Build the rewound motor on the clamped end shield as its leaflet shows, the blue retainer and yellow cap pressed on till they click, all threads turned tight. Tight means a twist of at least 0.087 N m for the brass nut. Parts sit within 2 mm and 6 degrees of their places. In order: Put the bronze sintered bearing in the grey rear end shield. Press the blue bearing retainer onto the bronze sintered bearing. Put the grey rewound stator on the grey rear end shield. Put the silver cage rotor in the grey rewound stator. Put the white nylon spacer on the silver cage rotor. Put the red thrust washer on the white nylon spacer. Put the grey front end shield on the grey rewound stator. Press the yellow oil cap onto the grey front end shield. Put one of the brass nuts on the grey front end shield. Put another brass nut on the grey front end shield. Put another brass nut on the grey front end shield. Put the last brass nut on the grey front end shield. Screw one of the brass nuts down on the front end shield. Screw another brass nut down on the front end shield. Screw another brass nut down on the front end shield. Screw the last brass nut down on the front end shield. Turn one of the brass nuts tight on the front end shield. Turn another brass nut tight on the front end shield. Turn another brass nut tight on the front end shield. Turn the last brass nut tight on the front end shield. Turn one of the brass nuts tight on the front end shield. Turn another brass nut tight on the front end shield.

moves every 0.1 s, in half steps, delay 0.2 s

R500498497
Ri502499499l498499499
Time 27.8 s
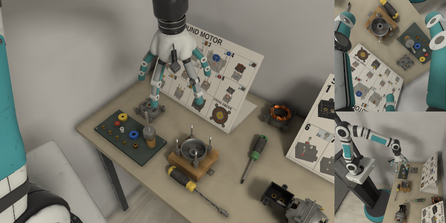C547 R498618386500600500439500579158t500410647i585472647m553573647r447573647l415472647e459504308

Ri510497495l490497495
Ri519494490l481494490
Ri518494489l482494489
Ri517495487l483495487
Ri509497492
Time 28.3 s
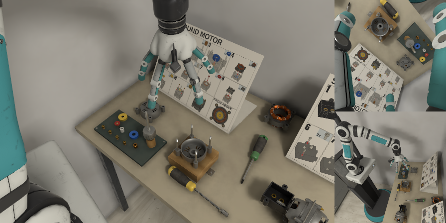C547 R499618386500600500439500579158t500410647i600467640m553573647r447573647l400467640e459504308

Ri509497492l491497492
hold
Ri504499496l496499496
Rl498499498 B504497500
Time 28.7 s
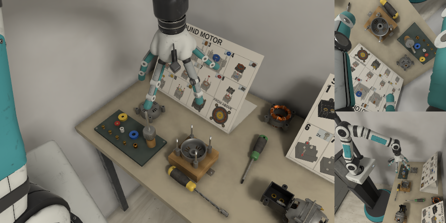C547 R499618386500600500439500579158t500410647i611464631m553573647r447573647l390464632e459504308

B514490500
B526481500
B534474500
B536472500
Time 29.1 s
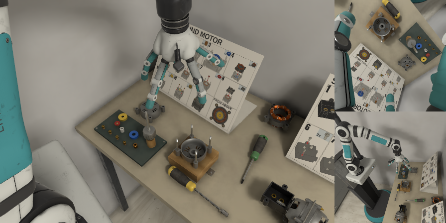C547 R502618386501600500439500579158t500410647i613464629m553573647r447573647l387463629e462504308

B532476501
B523483501
B511492500
hold
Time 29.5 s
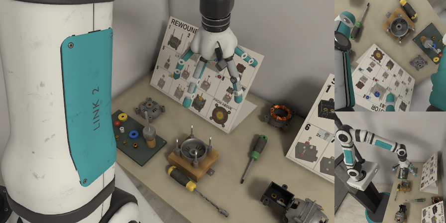C547 R523619387500600500439500579158t500410647i613463629m553573647r447573647l387463629e481504308

hold
hold
hold
hold
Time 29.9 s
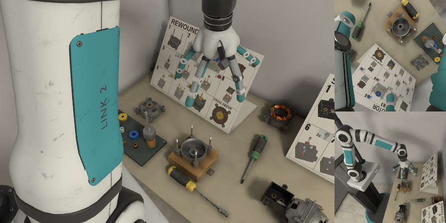C547 R523618387500600500439500579158t500410647i613463629m553573647r447573647l387463629e484503308

hold
hold
hold
R500502497
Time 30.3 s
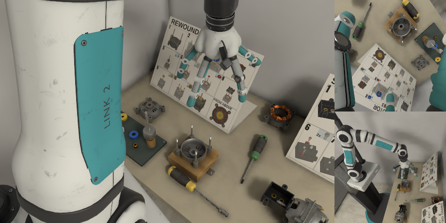C547 R524618387500600500439500579158t500410647i613463629m553573647r447573647l387463629e484504309

R500512497e501514502
R500526497e500530500
R499540496e500540500
R500550497e501542504
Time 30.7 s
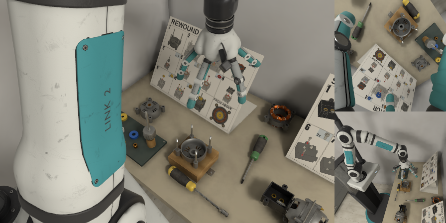C547 R524621387500600500439500579158t500410647i613463629m553573647r447573647l387463629e484505309

R500544497e501542504
R500538497e500540500
R499538496e500540500
R499538496e500540500
